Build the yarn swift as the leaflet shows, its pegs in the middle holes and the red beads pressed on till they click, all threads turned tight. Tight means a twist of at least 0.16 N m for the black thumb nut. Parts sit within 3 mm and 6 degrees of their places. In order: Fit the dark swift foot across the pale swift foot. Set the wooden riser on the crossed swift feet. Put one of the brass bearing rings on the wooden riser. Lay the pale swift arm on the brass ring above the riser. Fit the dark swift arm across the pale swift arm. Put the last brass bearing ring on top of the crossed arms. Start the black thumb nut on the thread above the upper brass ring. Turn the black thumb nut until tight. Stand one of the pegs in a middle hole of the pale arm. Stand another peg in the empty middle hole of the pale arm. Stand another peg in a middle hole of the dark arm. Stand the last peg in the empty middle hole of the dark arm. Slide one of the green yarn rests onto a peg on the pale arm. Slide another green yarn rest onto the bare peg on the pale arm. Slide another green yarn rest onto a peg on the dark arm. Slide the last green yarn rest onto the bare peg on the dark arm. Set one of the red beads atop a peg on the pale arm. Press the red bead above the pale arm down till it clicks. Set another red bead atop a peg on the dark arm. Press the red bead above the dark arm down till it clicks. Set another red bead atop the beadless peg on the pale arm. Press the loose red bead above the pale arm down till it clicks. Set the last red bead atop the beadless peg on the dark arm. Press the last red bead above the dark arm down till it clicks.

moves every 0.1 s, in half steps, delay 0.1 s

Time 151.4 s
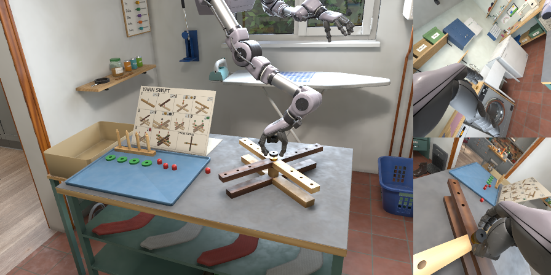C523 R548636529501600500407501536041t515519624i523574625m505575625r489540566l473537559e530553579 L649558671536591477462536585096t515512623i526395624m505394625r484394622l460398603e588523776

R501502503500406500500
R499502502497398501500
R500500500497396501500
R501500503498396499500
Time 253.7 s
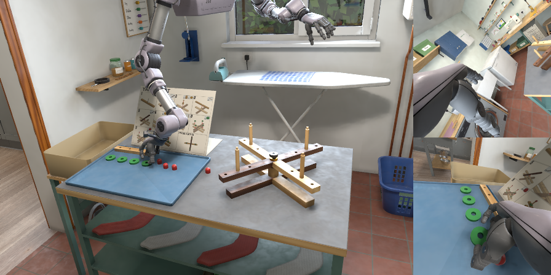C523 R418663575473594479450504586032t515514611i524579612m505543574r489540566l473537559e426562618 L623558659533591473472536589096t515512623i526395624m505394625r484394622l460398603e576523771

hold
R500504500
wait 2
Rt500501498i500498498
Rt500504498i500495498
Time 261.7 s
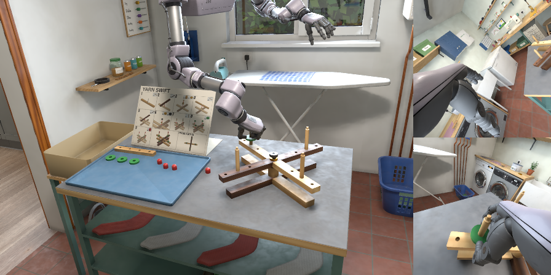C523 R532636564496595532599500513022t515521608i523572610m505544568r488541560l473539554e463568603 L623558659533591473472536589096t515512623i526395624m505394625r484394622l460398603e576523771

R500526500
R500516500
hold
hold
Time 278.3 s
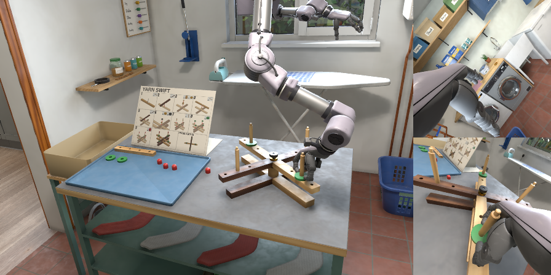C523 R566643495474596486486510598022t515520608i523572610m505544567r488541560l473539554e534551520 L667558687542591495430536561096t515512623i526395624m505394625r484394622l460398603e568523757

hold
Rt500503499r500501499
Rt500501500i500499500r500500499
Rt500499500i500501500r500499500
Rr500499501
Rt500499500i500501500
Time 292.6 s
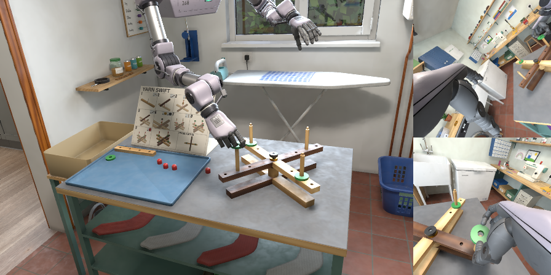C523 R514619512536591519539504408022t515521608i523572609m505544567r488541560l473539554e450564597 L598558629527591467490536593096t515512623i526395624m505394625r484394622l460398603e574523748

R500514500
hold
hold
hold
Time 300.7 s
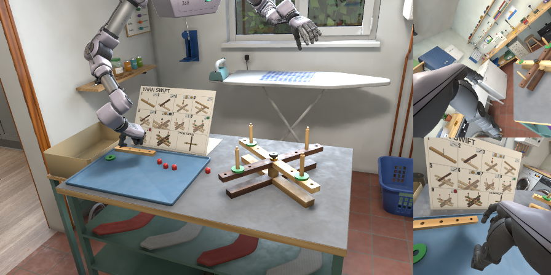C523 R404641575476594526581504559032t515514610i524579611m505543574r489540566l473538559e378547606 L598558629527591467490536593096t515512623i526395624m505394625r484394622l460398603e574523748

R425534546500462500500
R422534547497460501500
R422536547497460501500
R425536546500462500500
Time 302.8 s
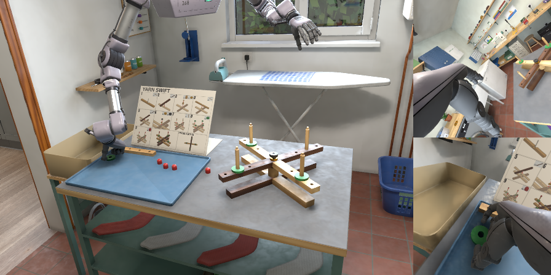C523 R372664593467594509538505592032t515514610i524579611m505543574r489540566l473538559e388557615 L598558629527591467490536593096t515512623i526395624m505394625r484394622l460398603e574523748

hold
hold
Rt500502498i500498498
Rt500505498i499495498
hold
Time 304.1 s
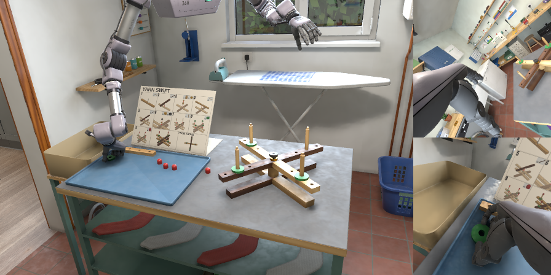C523 R372665593467594509538505592023t516520608i523573609m505543571r489540563l473538557e390558614 L598558629527591467490536593096t515512623i526395624m505394625r484394622l460398603e574523748

R521444488500508500500m500500497r500500497
R545442475500518500500i500497499m500500497r500501498l500501498
R572448463501528498500
R590458455501536498500
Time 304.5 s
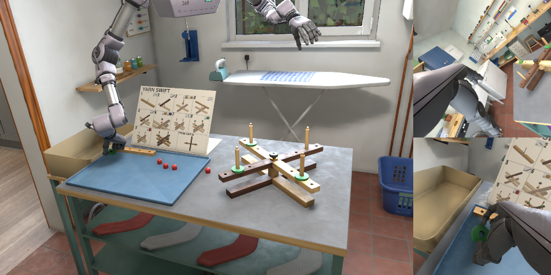C523 R377655591467594510543505590022t515521608i523572610m505543568r489541560l473538554e380551617 L598558629527591467490536593096t515512623i526395624m505394625r484394622l460398603e574523748

R600464448501540498500
R599466447502538501500
R597466447500538500500
R598466449501540498500
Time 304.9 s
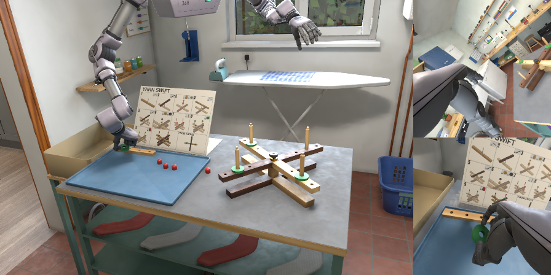C523 R394647583471594518563505578022t515521608i523572610m505543567r488541559l473539554e380551611 L598558629527591467490536593096t515512623i526395624m505394625r484394622l460398603e574523748

R598464449501540498500
R598464449500538500500
R598466449500538500500m500501500
R597466451501540498500t500502500
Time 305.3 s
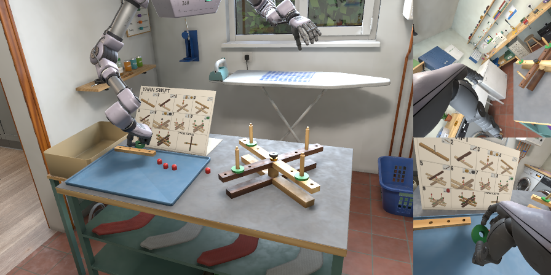C523 R417639571477594526583505555022t515521608i523572610m505543567r488541559l473539554e384552606 L598558629527591467490536593096t515512623i526395624m505394625r484394622l460398603e574523748

R598466449501540498500m500500501l500500501
R598464449500540500500r500500501
R595466450500538500500
R598464449498538499500
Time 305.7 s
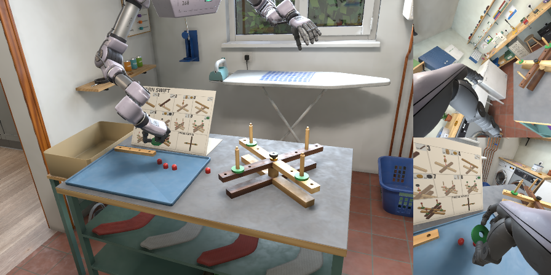C523 R437632561485594532595505530022t515521609i523572609m505544567r488541560l473539554e390555602 L598558629527591467490536593096t515512623i526395624m505394625r484394622l460398603e574523748

R598464449498538499500
R597466451498540499500
R597466451501540498500
R597464451501540498500
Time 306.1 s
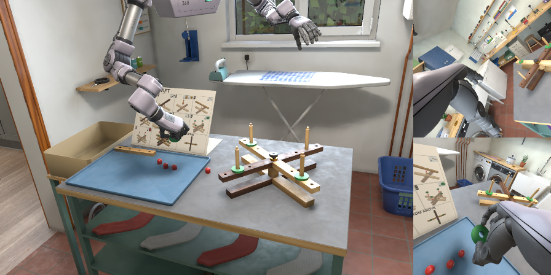C523 R458624550494594534600505502022t515521609i523572609m505544568r488541560l473539555e399559599 L598558629527591467490536593096t515512623i526395624m505394625r484394622l460398603e574523748

R597464451500538500500
R597464451498538499500
R597466453498538499500
R590468455500536500500
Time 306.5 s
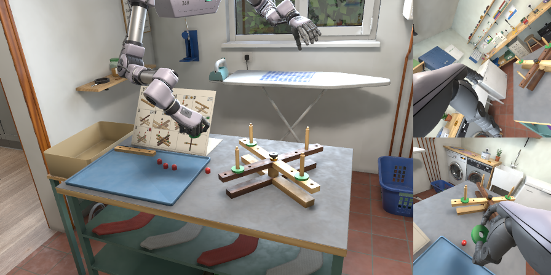C523 R479617540505594535597505475022t515521609i523572609m505544568r488541560l473539555e414563598 L598558629527591467490536593096t515512623i526395624m505394625r484394622l460398603e574523748

R574474464500530500500
R557478471498522499500
R528490486497512501500
R510496497500504500500
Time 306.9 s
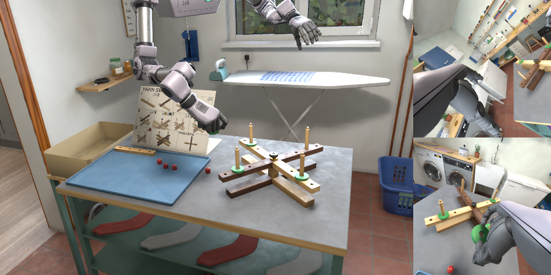C523 R495611532512594533589505454022t515521609i523572609m505544568r488541560l473539555e428565597 L598558629527591467490536593096t515512623i526395624m505394625r484394622l460398603e574523748

R500500500
hold
B501501501
B506505509
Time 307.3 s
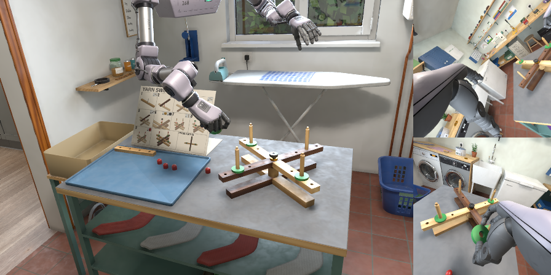C523 R496610531513594533588505453022t515521609i523572609m505544568r488541560l473539555e429565597 L598558629527591467490536593096t515512623i526395624m505394625r484394622l460398603e574523748

B515512525
B525522543
B533530557
B539536566
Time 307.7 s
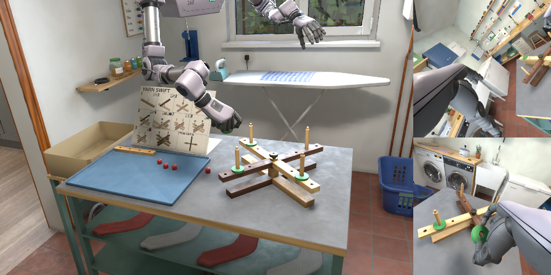C523 R511611532511594533591505458022t515521609i523572609m505544568r488541560l473539555e441565593 L607558636529591469484536592096t515512623i526395624m505394625r484394622l460398603e575523753

B541538570
B539537568
B535533561
B529527551
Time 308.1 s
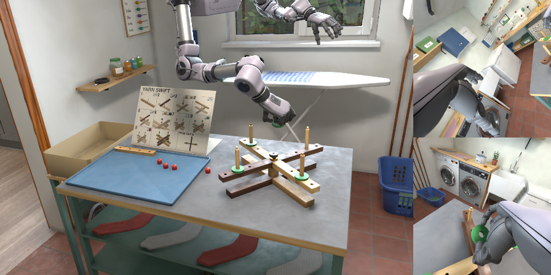C523 R559610539504594535597505477022t515521609i523572609m505544568r488541560l473539555e478565585 L633557659535591475467537587096t515512623i526395624m505394625r484394622l460398603e578523768

B520518535
B509508517
hold
hold
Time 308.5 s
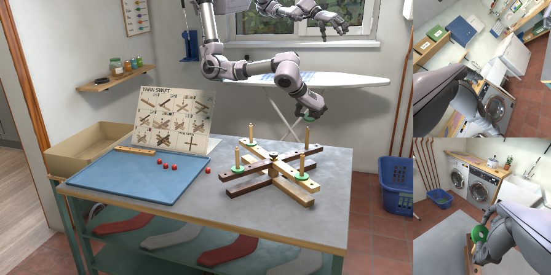C523 R585610547500594535599505488022t515521609i523572609m505544568r488541560l473539555e499565584 L645557675537591479457536583096t515512623i526395624m505394625r484394622l460398603e578523777

hold
hold
hold
R499514502
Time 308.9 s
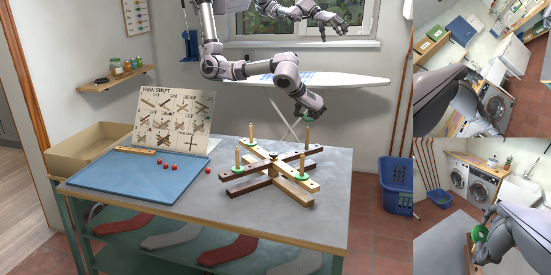C523 R584611547500594535599505488022t515521609i523572609m505544568r488541560l473539555e498565584 L644558675537591479457536583096t515512623i526395624m505394625r484394622l460398603e578523777

R499526504
R497522503
hold
R500502500
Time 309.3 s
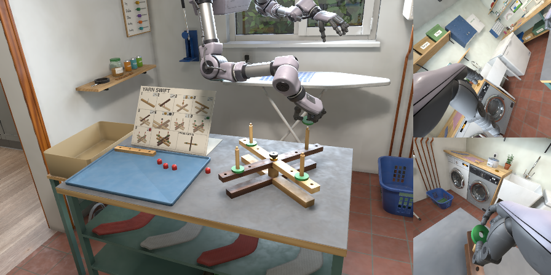C523 R583614547500594535599505488022t515521609i523572609m505544568r488541560l473539555e498566584 L644558675537591479457536583096t515512623i526395624m505394625r484394622l460398603e578523777

hold
hold
hold
hold
hold
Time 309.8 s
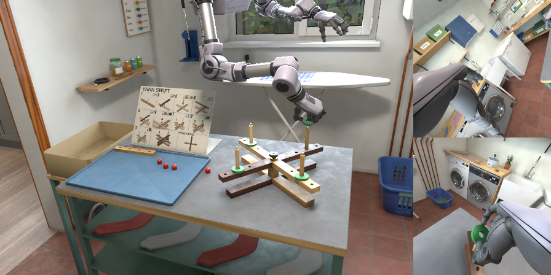C523 R584614547500594535599505488022t515521609i523572609m505544568r488541560l473539555e498566584 L644558675537591479457536583096t515512623i526395624m505394625r484394622l460398603e578523777

hold
R498498499
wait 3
R500500500494500500500
R500498500488500498500
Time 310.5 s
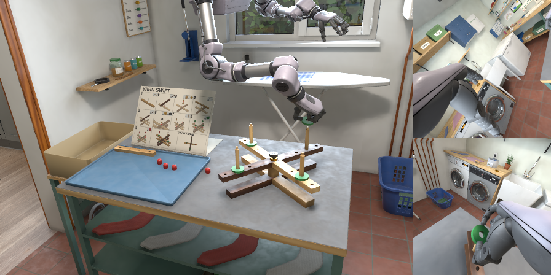C523 R583614547500594535599505488022t515521609i523572609m505544568r488541560l473539555e498566584 L644558675537591479457536583096t515512623i526395624m505394625r484394622l460398603e578523777

R500498500484500497500
R500498500482500498500
R500498500480500497500
R502498501478502497500
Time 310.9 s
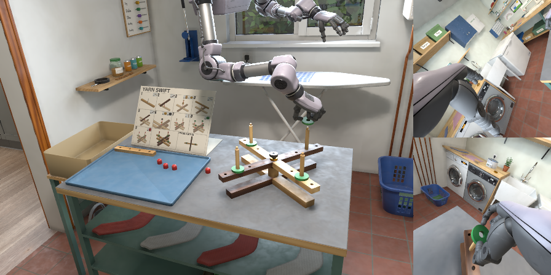C523 R583614547501596527599502487022t515521609i523572609m505544568r488541560l473539555e497567588 L644558675537591479457536583096t515512623i526395624m505394625r484394622l460398603e578523777

R500500500480502497500
R500500500486500497500
R500500500492500499500
hold
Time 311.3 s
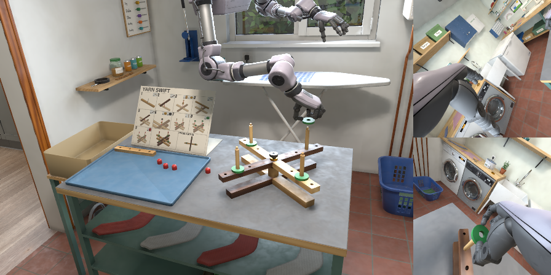C523 R584614546504599512599498487022t515521609i523572609m505544568r488541560l473539555e496568594 L644558675537591479457536583096t515512623i526395624m505394625r484394622l460398603e578523777

hold
hold
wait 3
R501514503498500499500
R503526503494500500500
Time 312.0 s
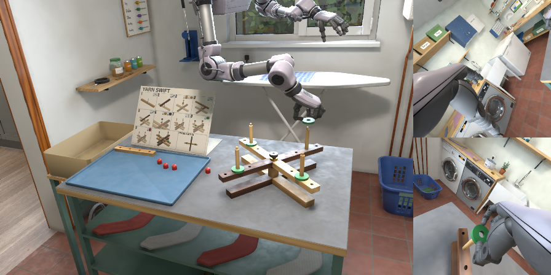C523 R584614546504599510599498486022t515521609i523572609m505544568r488541560l473539555e496568595 L644558675537591479457536583096t515512623i526395624m505394625r484394622l460398603e578523777

R501530504
R501524503
R499520497498500499500
R500520500
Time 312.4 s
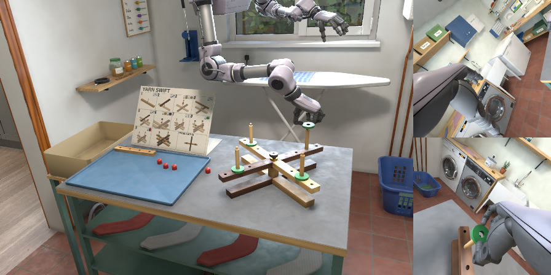C523 R584619547504600508599497487022t515521609i523572609m505544568r488541560l473539555e497569597 L644558675537591479457536583096t515512623i526395624m505394625r484394622l460398603e578523777

R500512500
hold
hold
hold
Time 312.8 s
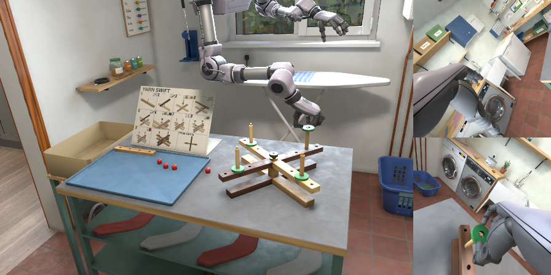C523 R584622546504600507599497487022t515521609i523572609m505544568r488541560l473539555e497569597 L644558675537591479457536583096t515512623i526395624m505394625r484394622l460398603e578523777

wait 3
R497502501503500499500
R497504501
R497506501
R499510502
